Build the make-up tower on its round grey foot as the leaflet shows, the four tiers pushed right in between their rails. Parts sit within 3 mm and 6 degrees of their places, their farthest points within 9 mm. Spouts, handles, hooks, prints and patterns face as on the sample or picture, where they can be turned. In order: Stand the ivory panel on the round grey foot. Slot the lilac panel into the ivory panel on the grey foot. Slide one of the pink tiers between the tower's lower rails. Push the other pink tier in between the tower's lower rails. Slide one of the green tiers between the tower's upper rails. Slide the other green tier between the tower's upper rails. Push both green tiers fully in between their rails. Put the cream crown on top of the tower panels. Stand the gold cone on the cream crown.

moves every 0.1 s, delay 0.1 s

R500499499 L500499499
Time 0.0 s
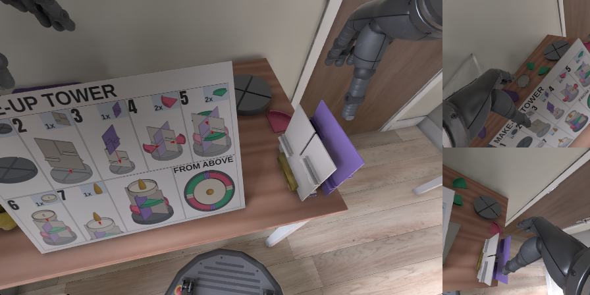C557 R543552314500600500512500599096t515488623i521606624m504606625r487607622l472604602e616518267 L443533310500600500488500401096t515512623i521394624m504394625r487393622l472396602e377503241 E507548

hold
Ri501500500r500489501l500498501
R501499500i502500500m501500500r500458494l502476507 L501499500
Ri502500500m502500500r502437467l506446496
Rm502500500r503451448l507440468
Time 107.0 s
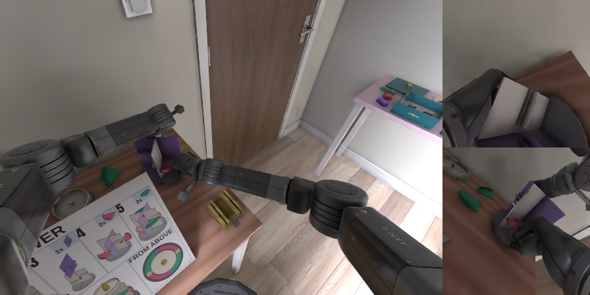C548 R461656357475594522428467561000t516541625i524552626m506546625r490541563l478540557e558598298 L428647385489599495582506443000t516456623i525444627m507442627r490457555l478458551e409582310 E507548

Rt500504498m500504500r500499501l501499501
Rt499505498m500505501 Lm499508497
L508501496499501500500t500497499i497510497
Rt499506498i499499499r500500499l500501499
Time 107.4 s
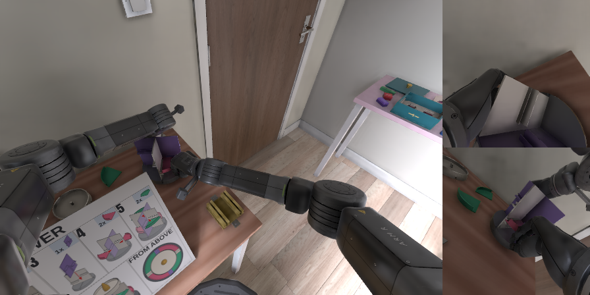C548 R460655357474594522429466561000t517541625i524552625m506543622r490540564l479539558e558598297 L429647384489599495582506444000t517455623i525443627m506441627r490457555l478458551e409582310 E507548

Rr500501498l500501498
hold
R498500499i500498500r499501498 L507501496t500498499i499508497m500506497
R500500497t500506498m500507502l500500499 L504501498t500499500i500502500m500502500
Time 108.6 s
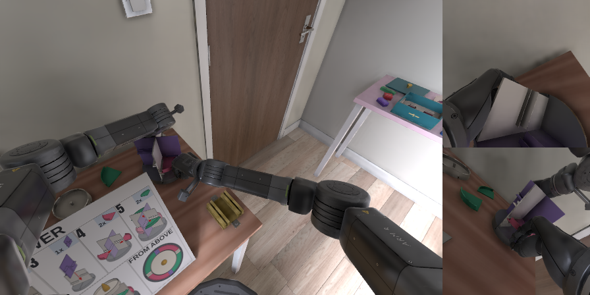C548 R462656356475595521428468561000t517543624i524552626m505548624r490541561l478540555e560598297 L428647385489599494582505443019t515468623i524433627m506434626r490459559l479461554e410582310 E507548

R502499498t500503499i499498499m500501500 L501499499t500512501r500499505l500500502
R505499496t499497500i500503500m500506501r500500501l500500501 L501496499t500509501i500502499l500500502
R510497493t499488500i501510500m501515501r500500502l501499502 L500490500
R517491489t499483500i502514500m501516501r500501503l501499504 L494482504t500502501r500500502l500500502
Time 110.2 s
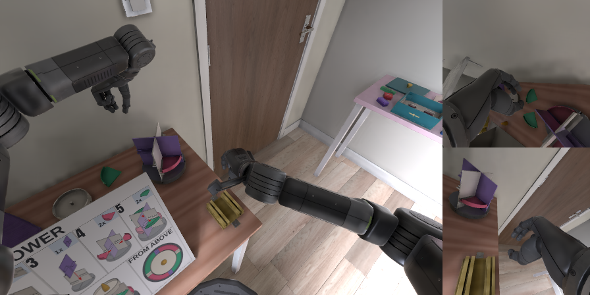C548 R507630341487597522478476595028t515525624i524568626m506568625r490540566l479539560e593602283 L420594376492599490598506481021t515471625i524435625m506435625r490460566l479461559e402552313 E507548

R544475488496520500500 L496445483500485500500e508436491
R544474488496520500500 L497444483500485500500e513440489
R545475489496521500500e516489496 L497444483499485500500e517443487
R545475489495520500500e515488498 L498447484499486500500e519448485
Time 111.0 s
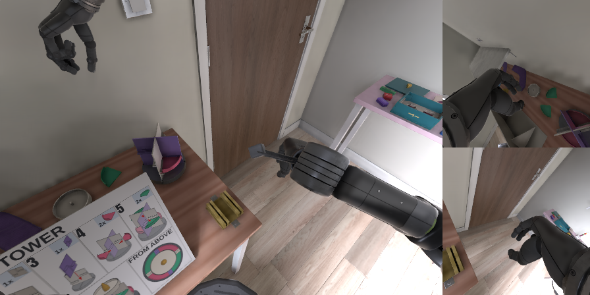C548 R544609333496599515535488593028t515525624i524568626m506568625r490540566l479539560e607594278 L417555365497599488598505518021t515471625i524435625m506435625r490460566l479461559e412506303 E507548

R543475490495520500500e520472499
R544474489495520500500e530451499
R545473489495521500500e534437496 L500499498500499500500
R545474489496521500500e530437491
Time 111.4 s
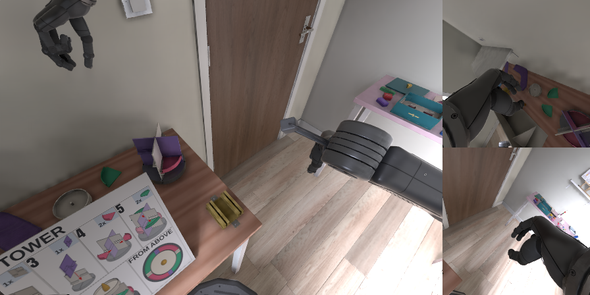C548 R562599329499600510559493580028t515525624i524568626m506568625r490540566l479539560e618577276 L417555365497599488598505519021t515471625i524435625m506435625r490460566l479461559e413505302 E507548

R544474489496520500500e526443485 L501498498500500500500
R544474488496520501500e522449480 L500499499
R543474489495520501500e518454478
R543475489495520501500e514459477
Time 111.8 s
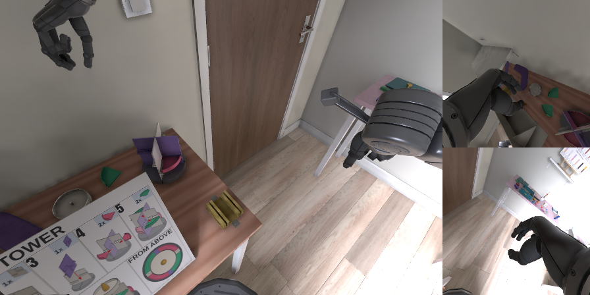C548 R579590324500600504579497561028t515525624i524568626m506568625r490540566l479539560e627557269 L417554365497599488598505519021t515471625i524435625m506435625r490460566l479461559e413505303 E507548

R540476490496518500500e511465477 Le500499501
R530483492497513500500e507475482
R519488495498509500500e504484489
R509493497
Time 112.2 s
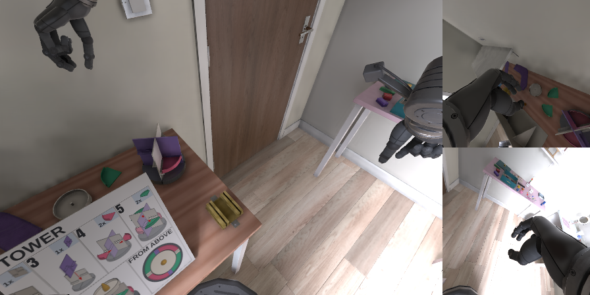C548 R592583322499600500590501544028t515525624i524568626m506568625r490540566l479539560e631546262 L417555365497599488598505519021t515471625i524435625m506435625r490460566l479461559e413506303 E507548

hold
hold
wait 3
L499500498
R498499499 L498500498
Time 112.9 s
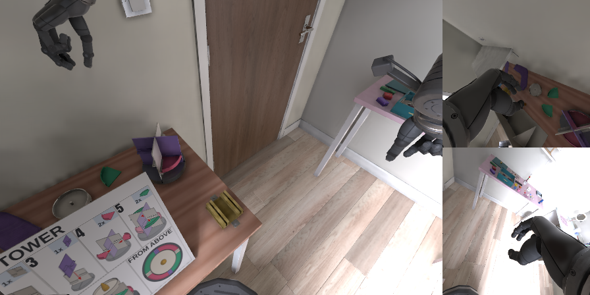C548 R593582321500600500590500543028t515525624i524568626m506568625r490540566l479539560e631545261 L417554365497599488598505519021t515471625i524435625m506435625r490460566l479461559e413505303 E507548

hold
hold
hold
hold
B500500502
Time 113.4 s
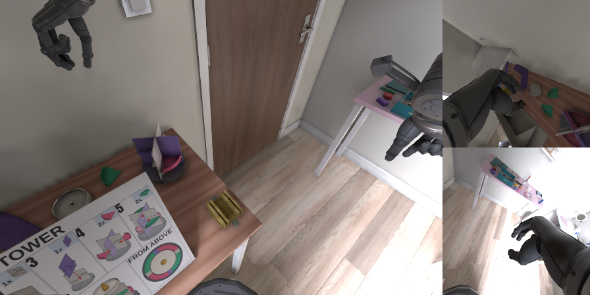C548 R593582321500600500590500543028t515525624i524568626m506568625r490540566l479539560e631545262 L417554365497599488598505519021t515471625i524435625m506435625r490460566l479461559e413506302 E507548

B500500506
B500500513
B500500521
B500500528
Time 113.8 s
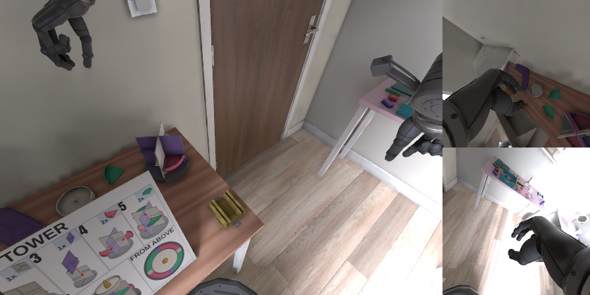C548 R593582321499600500590501544028t515525624i524568626m506568625r490540566l479539560e631545262 L417554365497599488598505519021t515471625i524435625m506435625r490460566l479461559e412506303 E507548

B500500535
B500500541
B500500548
B500500554
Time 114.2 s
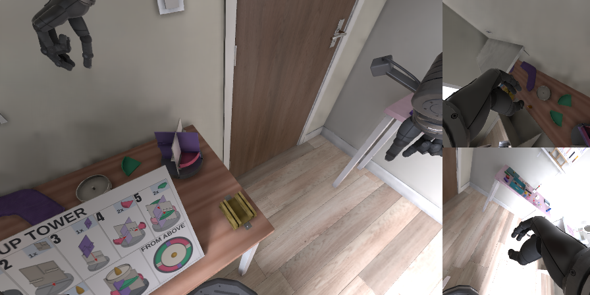C548 R593582321500600500590501544028t515525624i524568626m506568625r490540566l479539560e631545262 L417554365497599488598505519021t515471625i524435625m506435625r490460566l479461559e412506302 E507548

B500500558
B500500564
B500500568
B500500572
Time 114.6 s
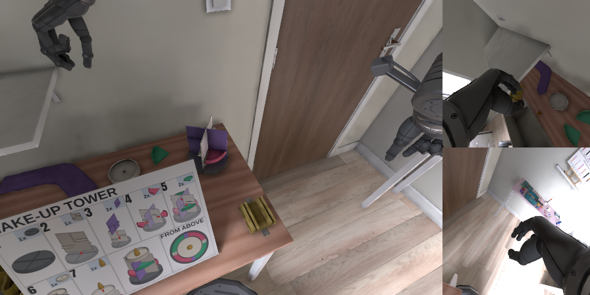C548 R593582321500600500590501544028t515525624i524568626m506568625r490540566l479539560e631545258 L416554364497599488598505519021t515471625i524435625m506435625r490460566l479461559e414505305 E507548

B500500576
B500500578
B500500580
B500500582
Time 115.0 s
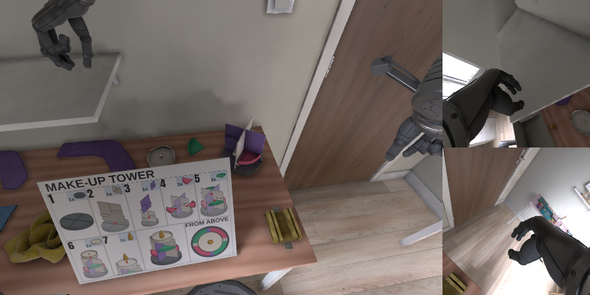C548 R593582321500600500590501544028t515525624i524568626m506568625r490540566l479539560e631545262 L417554364497599488598505519021t515471625i524435625m506435625r490460566l479461559e413505302 E507548

B500500584
B500500584
B500500583
B500500584
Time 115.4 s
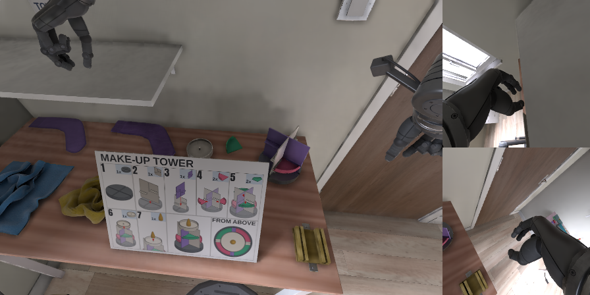C548 R593582321500600500590501544028t515525624i524568626m506568625r490540566l479539560e631545262 L417554364497599488598505519021t515471625i524435625m506435625r490460566l479461559e413505302 E507548

B500500583
B500500580
B500500576
B500500573
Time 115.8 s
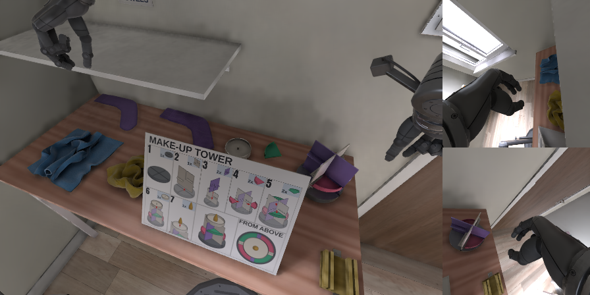C548 R593582321500600500590500544028t515525624i524568626m506568625r490540566l479539560e631545262 L417554364497599488598505519021t515471625i524435625m506435625r490460566l479461559e413505302 E507548

B500500571
B500500566
B500500560
B500500555
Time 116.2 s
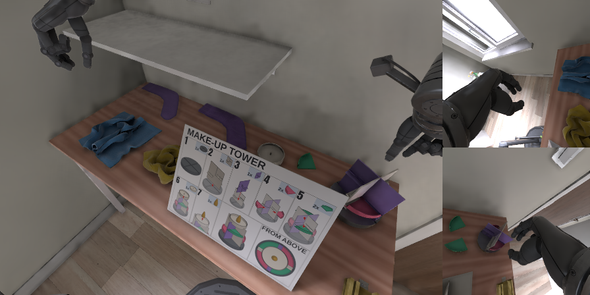C548 R593582321500600500590500544028t515525624i524568626m506568625r490540566l479539560e631545262 L417554364497599488598505519021t515471625i524435625m506435625r490460566l479461559e413505302 E507548

B500500551
B500500543
B500500537
B500500531
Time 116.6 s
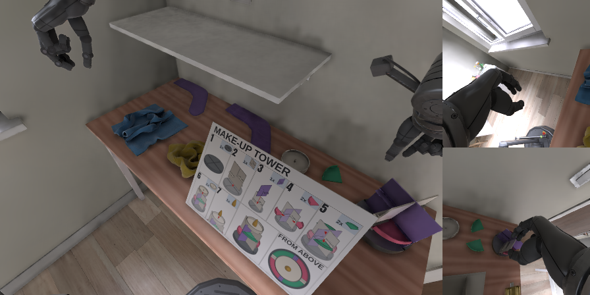C548 R593582321500600500590500543028t515525624i524568626m506568625r490540566l479539560e631545260 L417554364497599488598505519021t515471625i524435625m506435625r490460566l479461559e414505304 E507548

B500500524
B500500516
B500500509
hold
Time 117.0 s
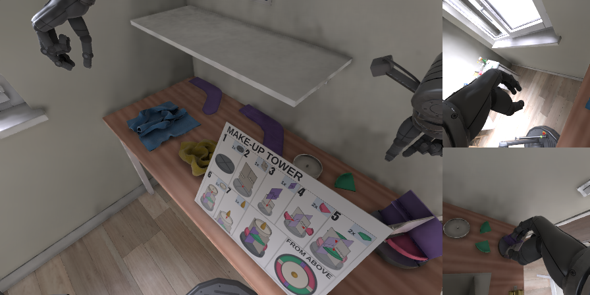C548 R593582321500600500590500544028t515525624i524568626m506568625r490540566l479539560e631545262 L417554365497599488598505519021t515471625i524435625m506435625r490460566l479461559e413506302 E507548

hold
hold
E488499
E462498
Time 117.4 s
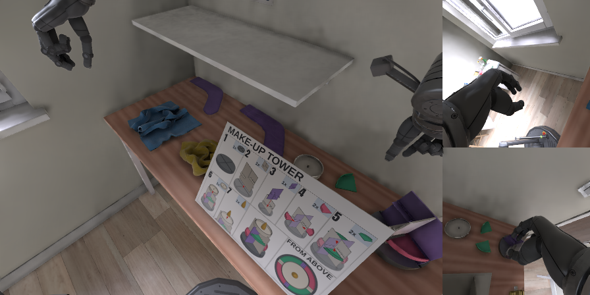C548 R592582322500600500590500544028t515525624i524568626m506568625r490540566l479539560e630545263 L415554364497599488598505520021t515471625i524435625m506435625r490460566l479461559e412506302 E507548

E429497
E397495
E372494
E361493
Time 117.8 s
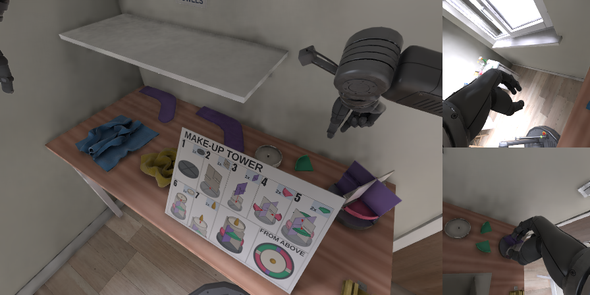C548 R560582346500600500572500569028t515525624i524568626m506568625r490540566l479539560e615545301 L379555332501599487587505548021t515471625i524435625m506435625r490460566l479461559e395506272 E489547

E363494
E379494
E406496
E441497
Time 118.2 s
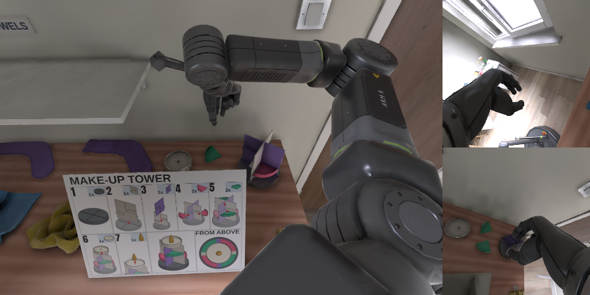C546 R483583359500600500519500598028t515525624i524568626m506568625r490540566l479539560e554546354 L344555243508599490543505590021t515471625i524435625m506435625r490460566l479461559e391506203 E454546

hold
hold
hold
hold
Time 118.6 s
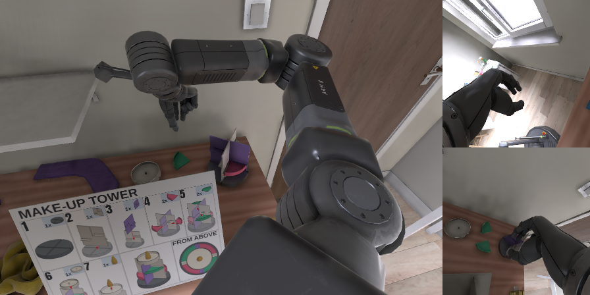C545 R470583357500600500508500600028t515525624i524568626m506568625r490540566l479539560e541546359 L343555228509599491534505594021t515471625i524435625m506435625r490460566l479461559e395506192 E448545

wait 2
R500506499e501499500
R499516500499500499500e502497500
R499532501498500498500
R498545502498500498500
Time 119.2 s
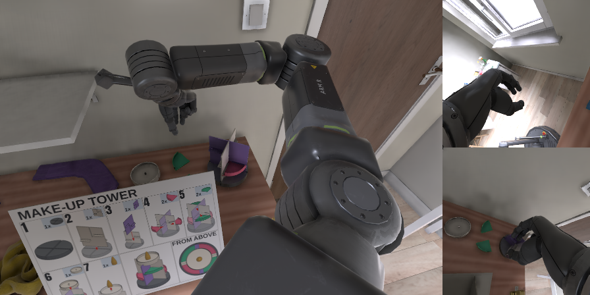C545 R470589357501600498508502600028t515525624i524568626m506568625r490540566l479539560e541546359 L343556228509599491534505594021t515471625i524435625m506435625r490460566l479461559e395507193 E448545

R497554502497500497500
R496556503497501497500
R496558503497501497500e489519501
R497559503497500498500e489519500
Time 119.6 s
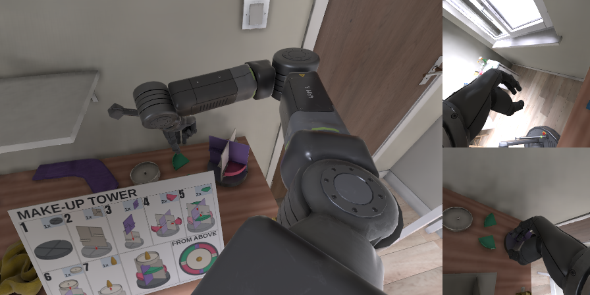C545 R468612358506600494509506599028t515525624i524568626m506568625r490540566l479539560e538554360 L343555228509599491534505594021t515471625i524435625m506435625r490460566l479461559e395506192 E448545

R497558502497500498500e488518500
R497557502497500497500
R496557502497500497500
R496557503498500497500
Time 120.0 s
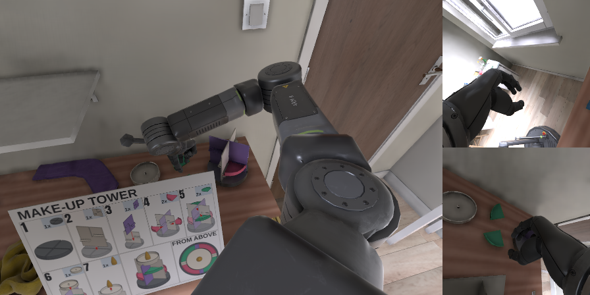C545 R467635360510599489510510599028t515525624i524568626m506568625r490540566l479539560e532562360 L343555227509599491534505594021t515471625i524435625m506435625r490460566l479461559e395506192 E448545

R497554502498501498500
R498548502498501499500
R499534501499500499500
R500521500
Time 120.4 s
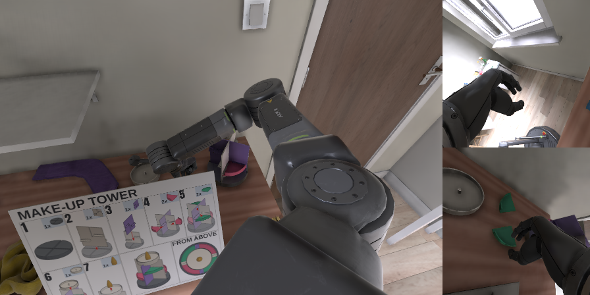C545 R466655360513598486511512599028t515525624i524568626m506568625r490540566l479539560e527571358 L343556227509599491534505594021t515471625i524435625m506435625r490460566l479461559e395506192 E448545

R500508499
hold
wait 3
R500499500
hold
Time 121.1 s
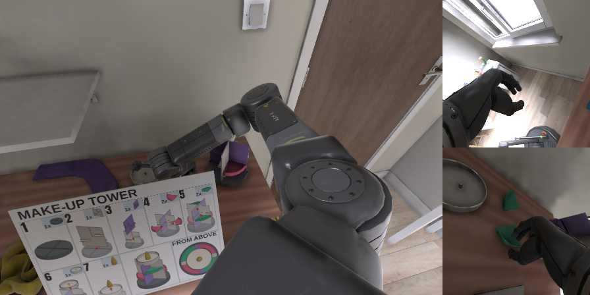C545 R466657361513598487511512599028t515525624i524568626m506568625r490540566l479539560e526572358 L343555227509599491534505594021t515471625i524435625m506435625r490460566l479461559e395506192 E448545

R500498500
hold
hold
hold
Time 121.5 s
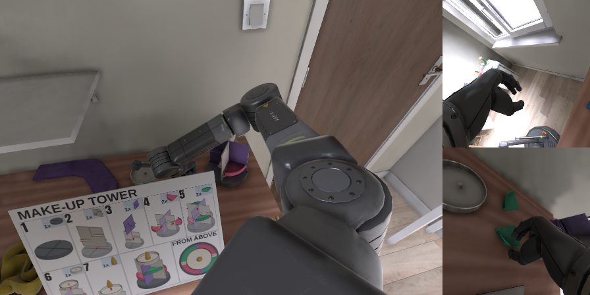C545 R465657361513598487510512599028t515525624i524568626m506568625r490540566l479539560e526572358 L343555227509599491534505594021t515471625i524435625m506435625r490460566l479461559e395506192 E448545

R500506499t500502500i500496500m500497500
R500512499t500504500i500494500m500495500
R500515499i500494500
R500512499500499501500t500503500i500494499m500495500
R501508499t500503500i500494499m500495500
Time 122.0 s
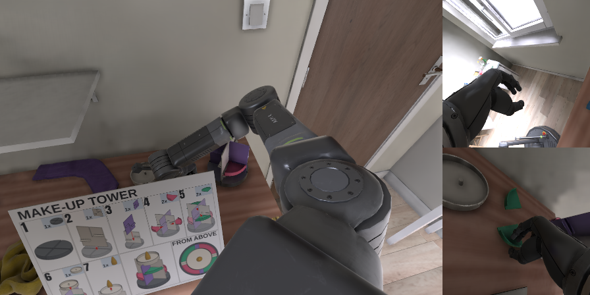C545 R465662361513598487510512599019t515529624i524562626m506564625r490540566l479539560e525575357 L343555227509599491534505594021t515471625i524435625m506435625r490460566l479461559e395506192 E448545

R501504499t500503500i500495500m500495500
Rt500503500i500496500m500495500
Rt500503500i500496500m500495500
Rt500504500i500496500m500495500
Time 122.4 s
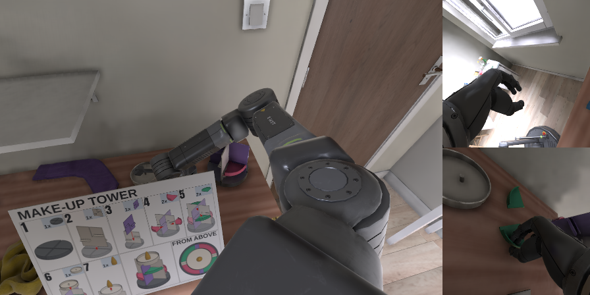C545 R465663361512598487510512599009t515532624i524555625m506557625r490540566l479539560e525576357 L343555227509599491534505594021t515471625i524435625m506435625r490460566l479461559e395506192 E448545

Rt500504500i500496500m500495500
Rt500504500m500496500
Rt500501500i499500500m500499500
Rt500507498i499498499m500498498r500500498l500500499
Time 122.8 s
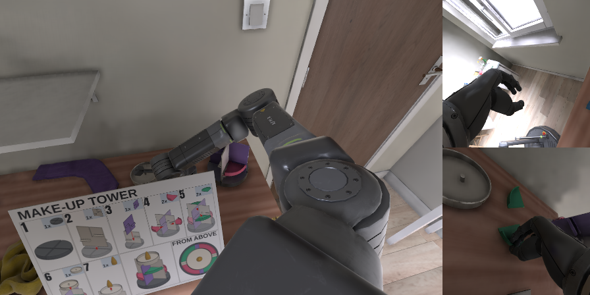C545 R465664361512598487510512599002t515535625i524552625m506552626r490540566l479539560e525576357 L343555227509599491534505594021t515471625i524435625m506435625r490460566l479461559e395506192 E448545

Rt501512496i498495498m500495497r500500497l501500497
Rt501513495i498494497m500494496r500500497
Rt501513496i498493498m499493497r500500497l501501497
Rt501513496r500500497
Rr500500497l500500498
